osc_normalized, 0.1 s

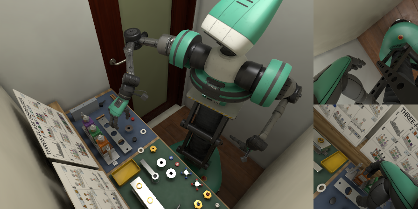R 422 -298 1066, 0 0 -100, 100 -8 0, 57, tips 15 11 124, 23 83 125, 6 83 126, -10 40 66, -21 39 60. L 26 209 834, -37 -74 -56, 25 -66 71, 96, tips 15 12 123, 21 -106 124, 4 -106 125, -13 -107 122, -28 -104 102. Base. Camera 772 176 1846, -53 -39 -76, -59 81 0

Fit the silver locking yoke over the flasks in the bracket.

[0.000, 0.000, 0.000, 0.000, 0.000, 0.000, -0.18, 0.000, 0.000, 0.000, 0.000, 0.000, 0.000, 0.000, 0.000, 0.000, 0.000, 0.000, 0.000, 0.000, 0.000, 0.000, 0.000, 0.000, 0.000, 0.000, 0.000, 0.000, -1.00, 0.000, 0.000, 0.000, 0.000, 0.000, 0.000, 0.000, 0.000, 0.000, 0.000, 0.000, 0.000, 0.000, 0.000, 0.000, 0.005, -0.043, -0.070]
